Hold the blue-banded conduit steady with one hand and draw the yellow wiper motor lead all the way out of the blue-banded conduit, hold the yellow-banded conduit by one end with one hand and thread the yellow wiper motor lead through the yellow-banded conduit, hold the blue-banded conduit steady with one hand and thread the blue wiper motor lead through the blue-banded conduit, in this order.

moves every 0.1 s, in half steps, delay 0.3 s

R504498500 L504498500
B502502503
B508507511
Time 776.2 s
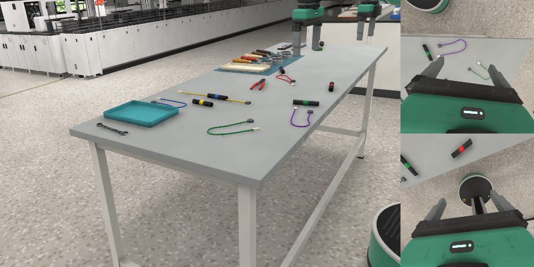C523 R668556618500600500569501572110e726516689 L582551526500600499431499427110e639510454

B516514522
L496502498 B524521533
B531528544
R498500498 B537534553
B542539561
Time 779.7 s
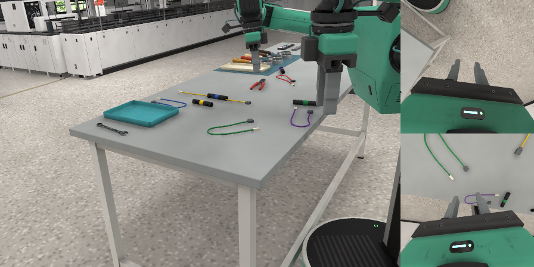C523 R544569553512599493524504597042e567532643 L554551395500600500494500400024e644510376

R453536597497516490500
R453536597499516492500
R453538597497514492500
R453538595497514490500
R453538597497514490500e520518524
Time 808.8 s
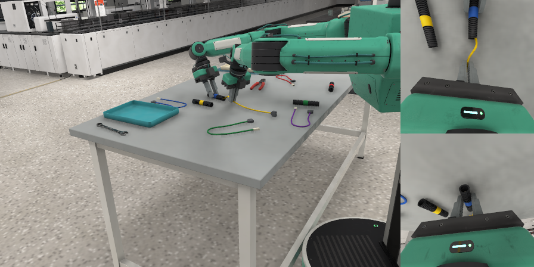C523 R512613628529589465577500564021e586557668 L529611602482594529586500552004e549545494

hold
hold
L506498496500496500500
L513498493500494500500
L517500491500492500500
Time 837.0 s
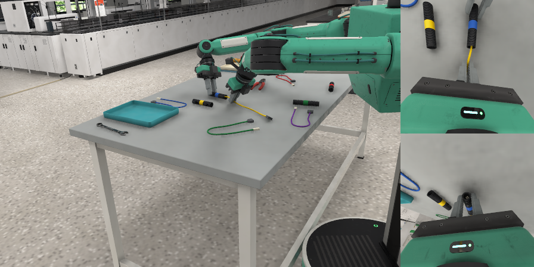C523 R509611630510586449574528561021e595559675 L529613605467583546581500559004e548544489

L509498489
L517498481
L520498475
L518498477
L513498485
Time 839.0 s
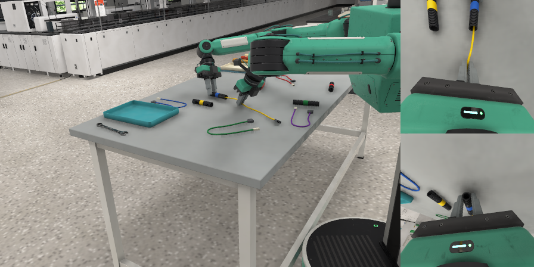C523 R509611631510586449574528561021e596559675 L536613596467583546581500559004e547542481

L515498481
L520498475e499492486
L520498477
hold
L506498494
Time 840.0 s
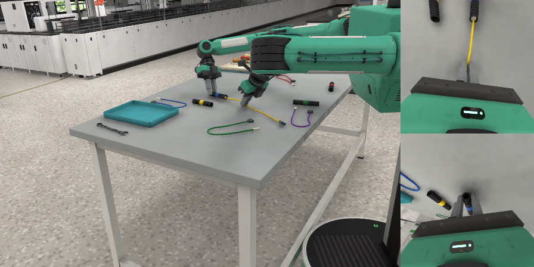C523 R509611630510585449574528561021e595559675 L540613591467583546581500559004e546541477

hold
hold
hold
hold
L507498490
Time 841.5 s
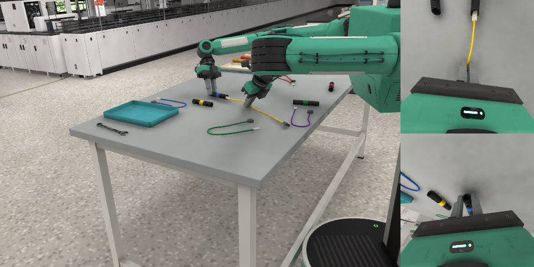C523 R509611631510586449574528561021e596559675 L543613588467583546581500559004e546541474

L502498500
hold
hold
hold
L507498490
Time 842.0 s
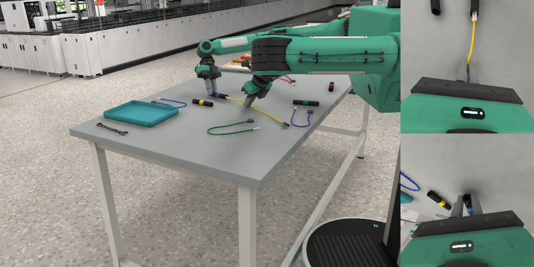C523 R509611630510586449574528561021e595559675 L543613588467583546581500559004e546541474

L513498483
L518498479
L517498481
hold
L504498494
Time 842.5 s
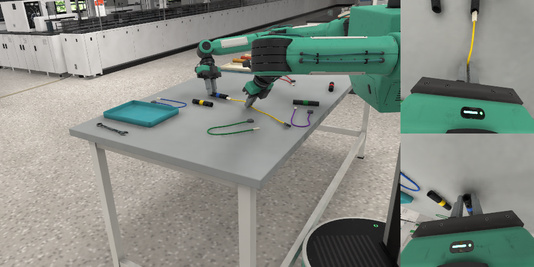C523 R509611630510586449574528561021e595559675 L545612586467583546581500559004e546541472

hold
L502498498
hold
hold
hold
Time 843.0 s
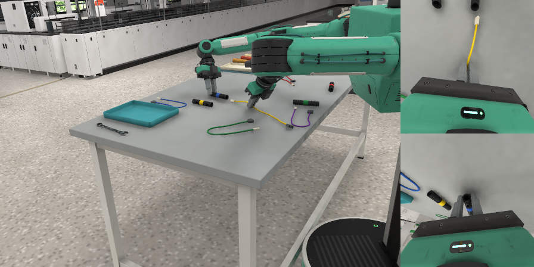C523 R509611631510586449574528561021e596559675 L546612584467583546581500559004e546541471

hold
hold
hold
hold
hold
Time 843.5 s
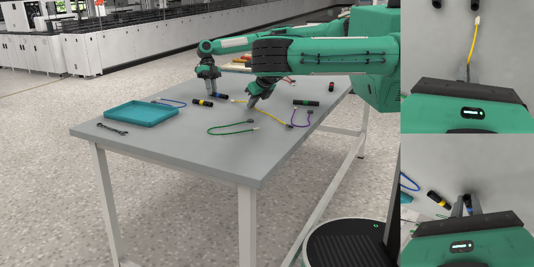C523 R509611630510586449574528561021e595559675 L546612584467583546581500559004e546541471

hold
hold
R498500500509494491500 L502502498488500493500
R494502502517490481500 L502504498477500484500
R490502501522486478500 L500504498473500480500
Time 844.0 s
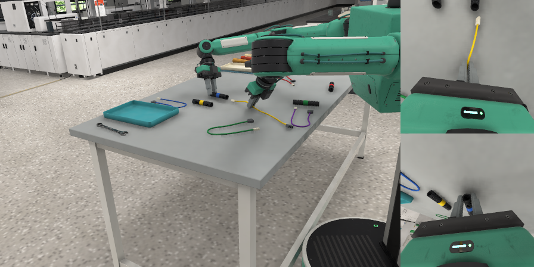C523 R509611630510586449574528561021e595559675 L546612584467583546581500559004e546541471

R492500501522486480500 L502504498475500480500
R496502500517488483500 L504502498483500489500e504488530
R498504500513492487516 L504500498492500495516
R500504500509496493500
hold
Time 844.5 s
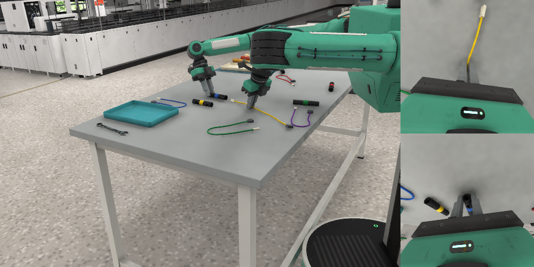C523 R507612631529589465570505571021e583557665 L546614584479594528581500559004e547537480

hold
R502490498500500500506 L502492500500500500504
R496454494 L500468504496502498500
R485420483500498502500e481466483 L495446510492506493500
R459432461502496504500e452466450 L491454515483510489500
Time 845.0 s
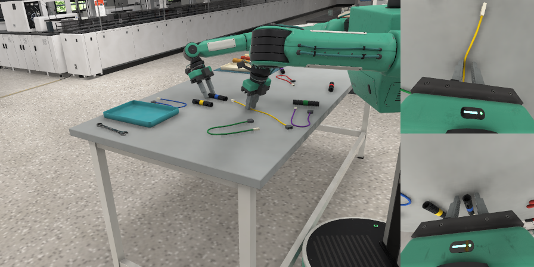C523 R507613632533589469569500572042e581557663 L546614584480594527581500559024e547536480

R432468439504492502500e425480406 L488478521477512484500
R413492423504492502500e415488375 L491496515483510489500
R417496428504492504500
R451494452 L502498496
R486494479
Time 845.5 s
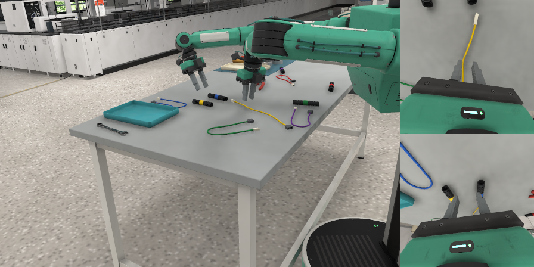C523 R493601621533590471566500575043e568550647 L543606589491598515585500552024e549533489

hold
hold
R502500498500500500500
hold
hold
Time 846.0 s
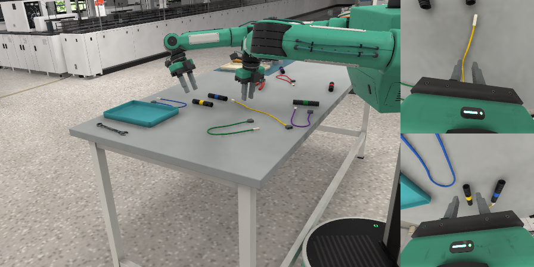C523 R487601616532591473564500577043e563549637 L543606589491598515585500552024e549533489

L502498494
hold
R504496498
L500498498
hold
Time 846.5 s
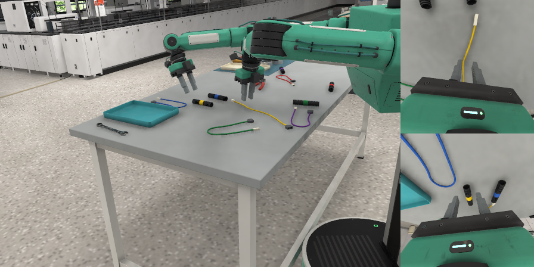C523 R487601615532591473564500577043e562549636 L543606588491598515585500552024e549533488

R511510491500500500496 L500508494500506500494
R526534480 L497526486500518500500
R532554476 L495540482500522500500
R519556483 L497542486502514500500
R509544493 L500530494
R504522496 L502514496
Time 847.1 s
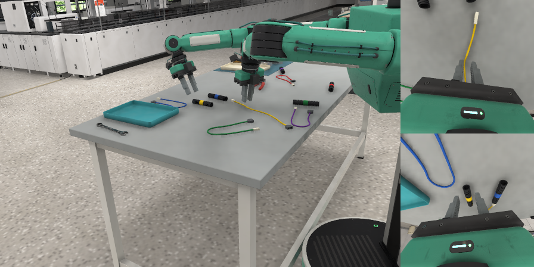C523 R490606613532591473564500577039e565553641 L542610587492599515589500545018e548536486

L502504498
hold
R502498498500500500462 L502504498500500500482
hold
hold
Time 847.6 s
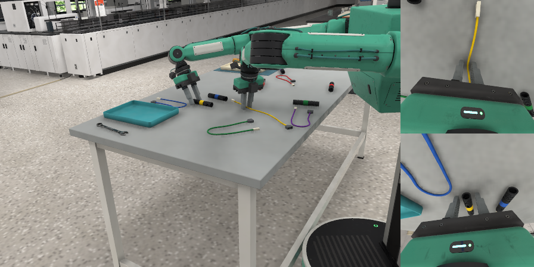C523 R491613612532591473564500577039e565556641 L542615585492598516591500542018e548539486

hold
hold
hold
hold
hold
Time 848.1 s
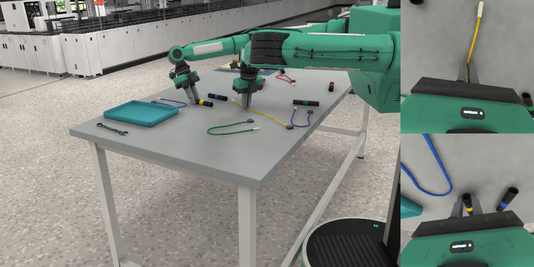C523 R491613612533590473564500577021e565556641 L541615585491598516591501542004e548538486

hold
R504496500
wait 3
L502492494
L497480486502498498500
L489478481506486502500
L488486479510472507500
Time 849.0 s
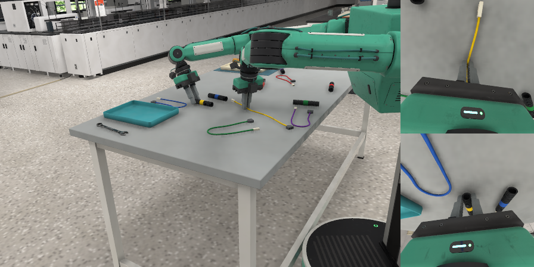C523 R491613612533590472564500577021e565556641 L541615585492598516591501542004e548538485

L490496479513466509500
L490498479515464511500
L490498479513464511500
L489498481513466511500
L495498488508478507500
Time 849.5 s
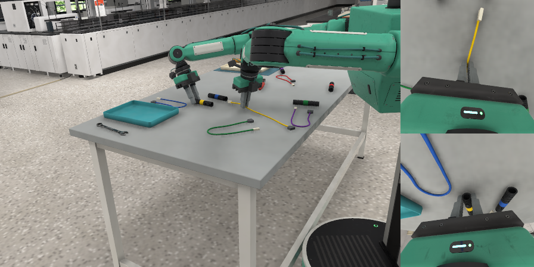C523 R491613612533590472564500577021e565556641 L539612581484596521581501558004e547535478

hold
hold
hold
hold
hold
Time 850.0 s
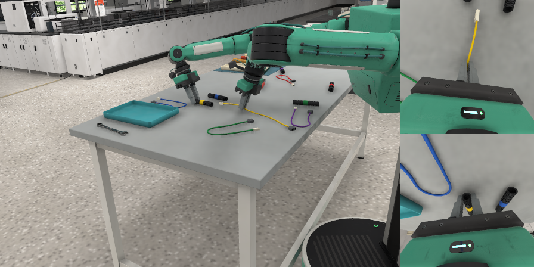C523 R491613612533590472564500577021e565556641 L537612578474593524568500573004e547534475

L504498500
hold
hold
hold
hold
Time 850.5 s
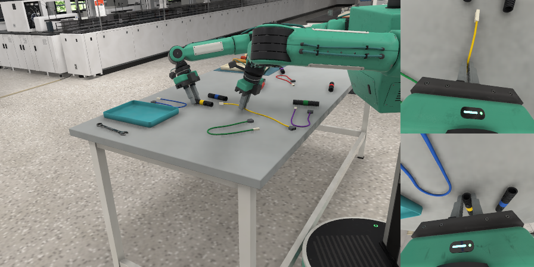C523 R491613612533590472564500577021e565556641 L537612578474593524568500573004e547534475

L491500491
L479500484502498500500
L471500480
L475500480500498500500e499502486
L485500487e500496496
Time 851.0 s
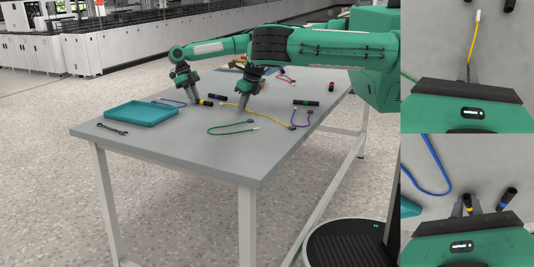C523 R491613612532590472564500577021e565556641 L535612577474593524568500573004e547535474

R504498498 Le500498500
hold
hold
hold
L498498504
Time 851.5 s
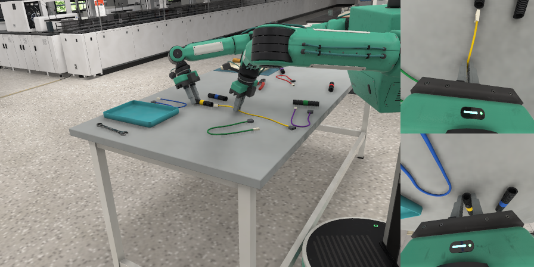C523 R491613612532590472564500577021e565556641 L531612575474593524567500574004e547534472

L491498507
L489498511
L489498509
L489498509
L489498507
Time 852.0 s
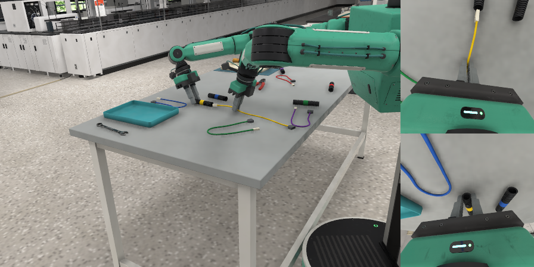C523 R491613612533590472564500577021e565556641 L529612576474593524567500574004e547535473

L494496506
hold
hold
hold
L500498498
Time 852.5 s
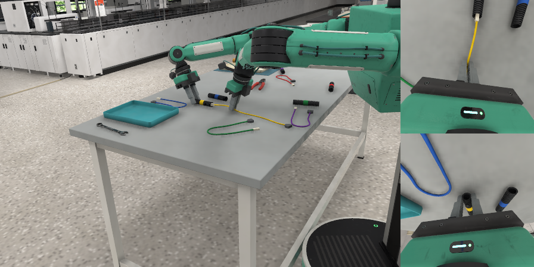C523 R491613612533590472564500577021e565556641 L527612578474593524567500574004e547535475

L496498504
L489498509
L485498511
L487498511
L491498507
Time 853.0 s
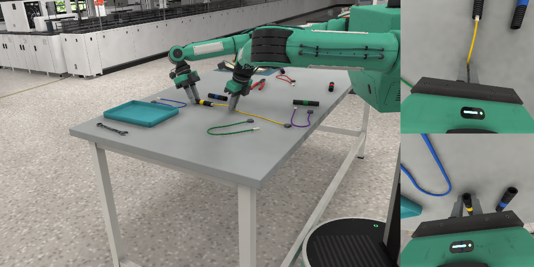C523 R491613612532590472564500577021e565556641 L526612579474593524567500574004e547536476

hold
hold
L502498496
hold
hold
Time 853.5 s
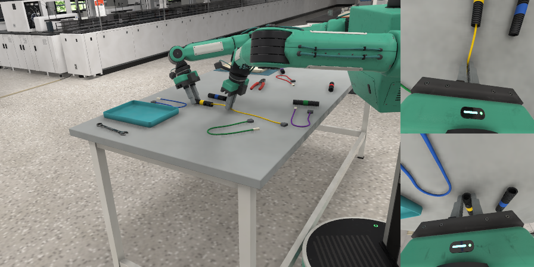C523 R491613612533590472564500577021e565556641 L523612581474593524567500574004e547536478

L496498504
L489498509
L485498513
L487498511
L494498506
hold
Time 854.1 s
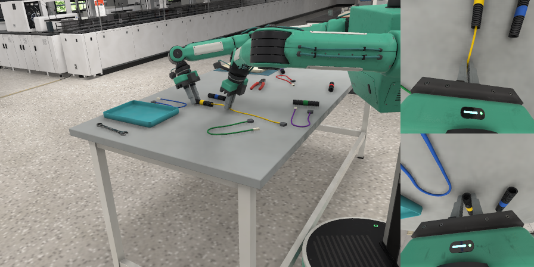C523 R491613612532590472564500577021e565556641 L522612583474593524567500574004e547537480

hold
hold
L500498500
L496498506
L491498511502498500500
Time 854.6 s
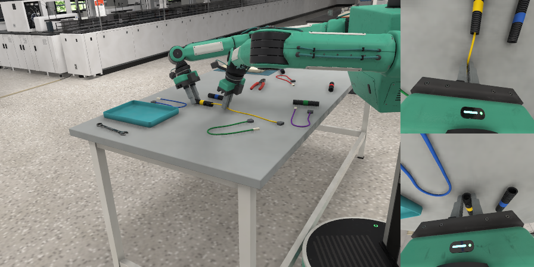C523 R491613612533590472564500577021e565556641 L520612584474593524567500574004e547538481

L487498513
L487496513500496502500
hold
L500496502
hold
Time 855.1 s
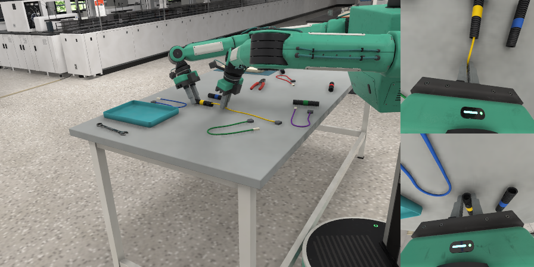C523 R491613612533590472564500577021e565556641 L518613586473593524567500575004e547539484

hold
L496498506
L489498513500498500500
L485498517500496500500
L487498515502496500500
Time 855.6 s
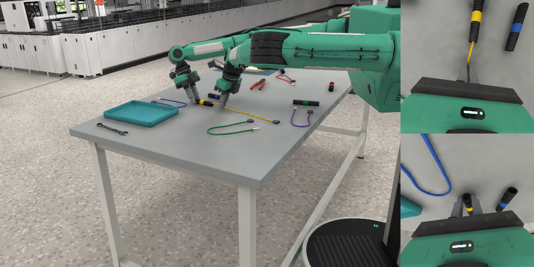C523 R491613612533590472564500577021e565556641 L517612587472593523566501575004e547539485

L491498507
hold
hold
hold
hold
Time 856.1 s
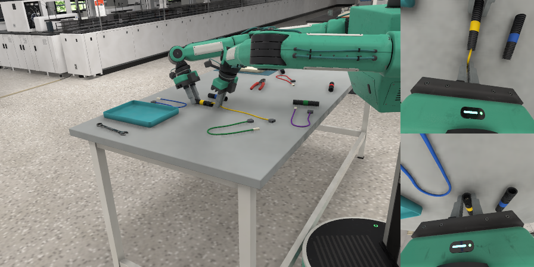C523 R491613612533590472564500577021e565556641 L514612591472593523564500577004e548540489

L496498506500498500500
L489498511
L487498515500498500500
L485498515
hold
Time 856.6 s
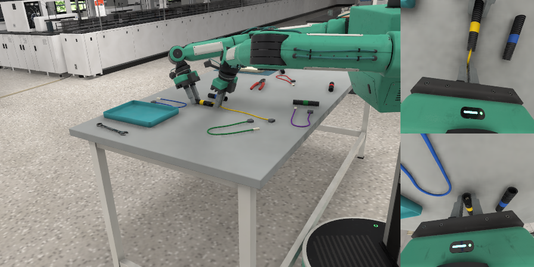C523 R491613612533590472564500577021e565556641 L513612592472593523563500577004e548540491

L498496502
hold
hold
hold
hold
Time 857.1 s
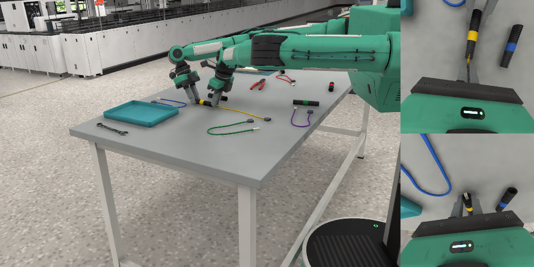C523 R491613612533590472564500577021e565556641 L510613595472593523563500578004e549541493

L502496500
hold
hold
hold
hold
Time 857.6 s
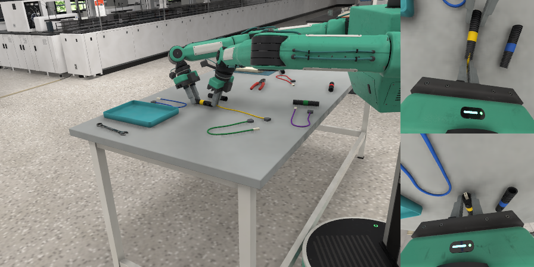C523 R491613612533590472564500577021e565556641 L510612595472593523563500578004e549541494

hold
hold
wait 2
L500502498
L500508498500498500520
L502506498
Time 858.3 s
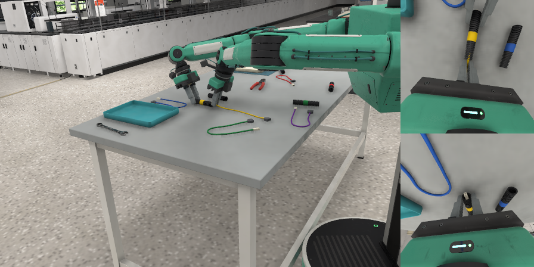C523 R491613612533590472564500577021e565556641 L510612595472593523563500578004e549541494

hold
hold
L504496494
L519480485498496498500
L536466477494492494500
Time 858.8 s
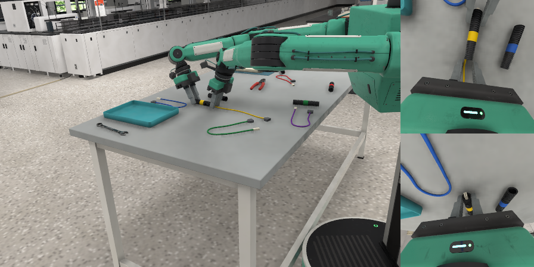C523 R491613612533590472564500577021e565556641 L510614595472593522562500578024e549542494

L553470468493486489500
L559488464491482487500
L542498475493486489500
L517500489
hold
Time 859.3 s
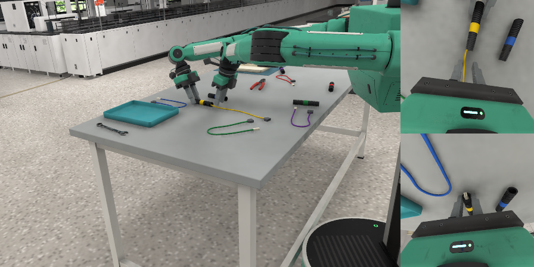C523 R491613612533590472564500577021e565556641 L518609590475595517556500583024e549537490

hold
hold
hold
L502498496502500502494
L499506492505496508500
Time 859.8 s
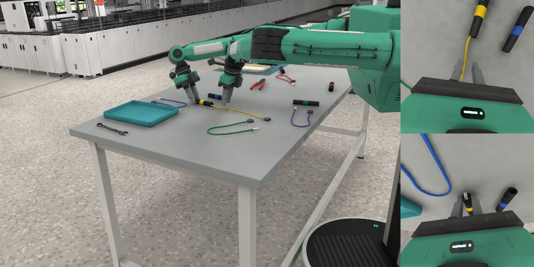C523 R491613612533590472564500577021e565556641 L521609588478597514553500585024e549537490

L497514488509494515500
L499524492507496513500
L500526494
L502518498
hold
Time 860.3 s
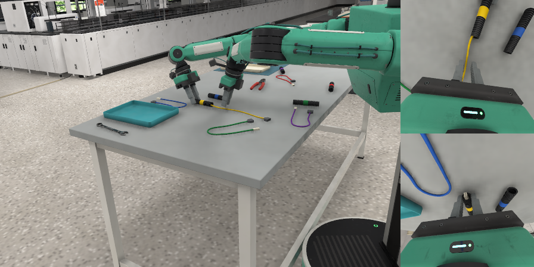C523 R491613612533590472564500577021e565556641 L521611587471594517551500586018e548537487

hold
L502502498500500500481
hold
hold
hold
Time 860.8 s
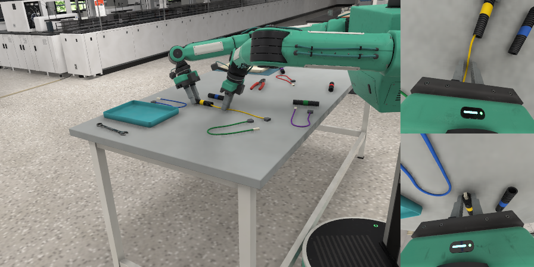C523 R491613612532590472564500577021e565556641 L520614586470594517550500586018e548538487

hold
hold
hold
L505500508500496498500
L507496515502492498500
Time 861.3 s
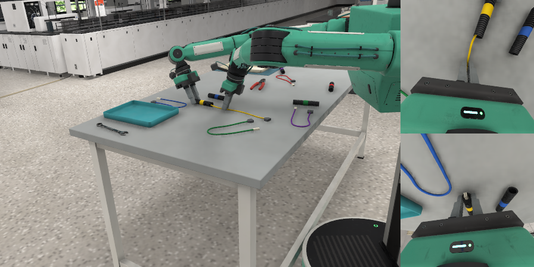C523 R491613612533590472564500577021e565556641 L520614586469594517550501587004e548538487

L505494518502492500500
L497492516500494500500
L491492513
L487496511
L492498505
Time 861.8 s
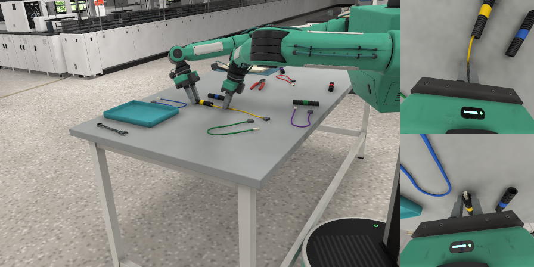C523 R491613612533590472564500577021e565556641 L521614589469594516546500589004e549538491

hold
hold
hold
hold
L492496503502504500500
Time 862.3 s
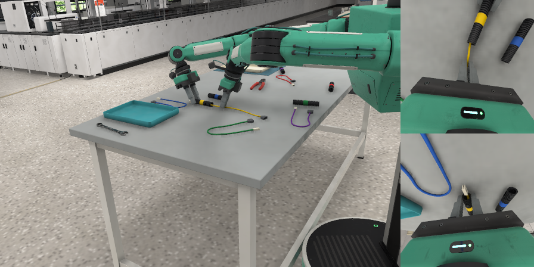C523 R491613612533590472564500577021e565556641 L518614591469594515545500589004e549539493

L483496509502506500500
L479496510500508500500
L481496511500508502500
L481496511500506502500
L483496509500506500500
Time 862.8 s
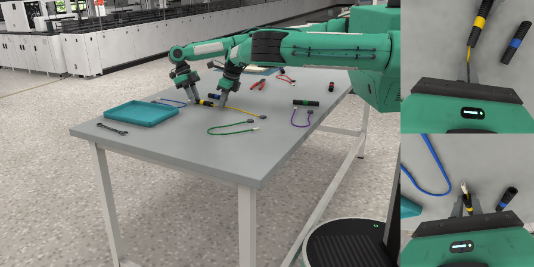C523 R491613612532590472564500577021e565556641 L516613593470594517548500588004e549540495

L490498505
hold
hold
hold
R502498498500500500514 L502496498500500500516
